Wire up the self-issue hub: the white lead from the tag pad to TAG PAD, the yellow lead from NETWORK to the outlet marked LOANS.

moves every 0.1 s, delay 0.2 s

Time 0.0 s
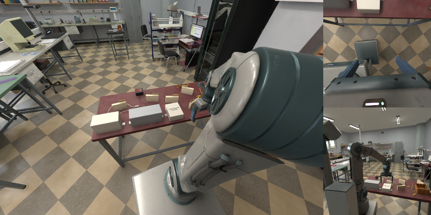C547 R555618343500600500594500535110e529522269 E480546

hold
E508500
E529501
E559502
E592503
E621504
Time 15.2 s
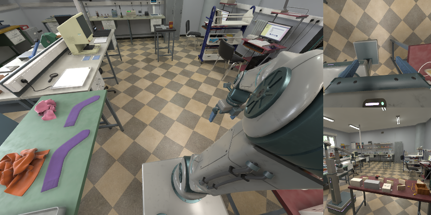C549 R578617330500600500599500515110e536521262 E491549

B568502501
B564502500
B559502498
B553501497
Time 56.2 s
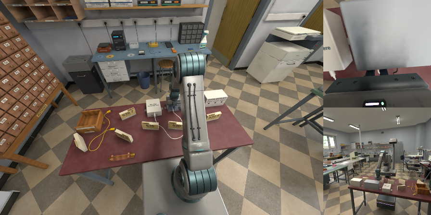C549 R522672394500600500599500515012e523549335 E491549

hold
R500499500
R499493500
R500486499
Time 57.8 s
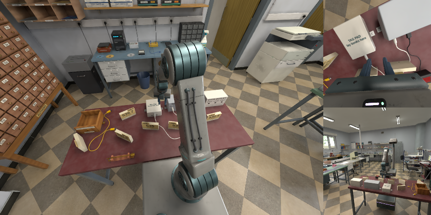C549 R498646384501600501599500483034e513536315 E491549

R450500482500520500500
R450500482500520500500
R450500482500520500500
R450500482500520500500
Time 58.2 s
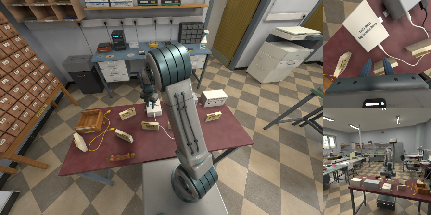C549 R477646376501600501590499456034e503536311 E491549

R450500482500519500500
R450500483500519501500
R450500483500520501500
R450500482500520500500
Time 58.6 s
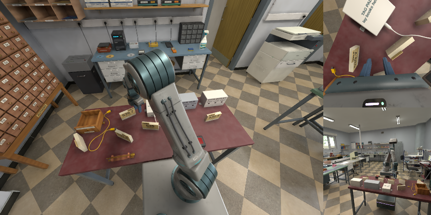C549 R456646369501600500573499432034e492539306 E491549

R450500482500520500500
R450502482500519500500
R451506483501519501500
R452510483501519501500
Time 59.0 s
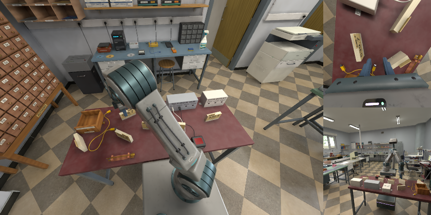C549 R434646361501600500551500414034e481543302 E491549

R458515485500517500500
R465518487500514500500
R477516491500509500500
R487511495500505501500
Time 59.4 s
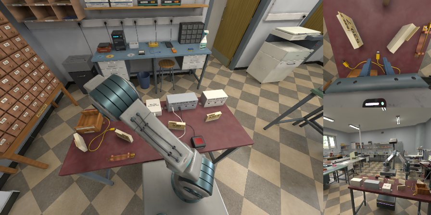C549 R415650354501600500526500403034e469552299 E491549

R494505498500503501500
hold
hold
hold
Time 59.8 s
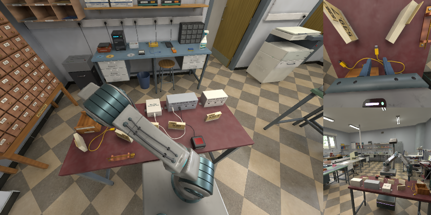C549 R407655351500600500516500401034e464557298 E491549

hold
hold
R500505501
R499512501
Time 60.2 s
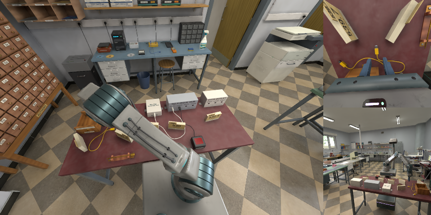C549 R407655351500600500516500401034e464557298 E491549

R498524501500500499500
R497533501
R498541501
R500542500
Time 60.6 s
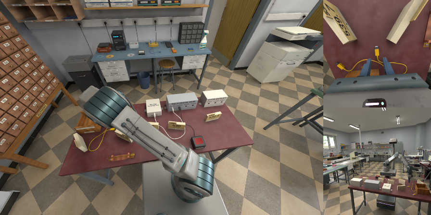C549 R407662352501600500516500401034e462560299 E491549

R501535500
R501526500
R500517500
R501512500
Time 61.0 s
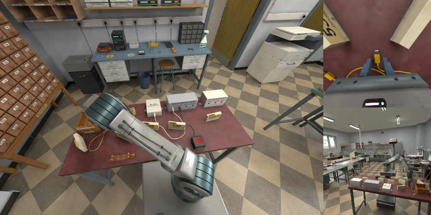C549 R406678352501600500516500401034e457568302 E491549

R500505500
hold
hold
R500500500500500500467
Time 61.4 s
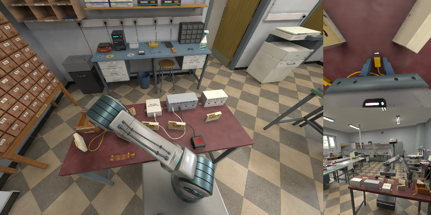C549 R406682352501600500516500401034e456571303 E491549

hold
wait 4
R500498500
R500492500e499492498
R500483500e499483498
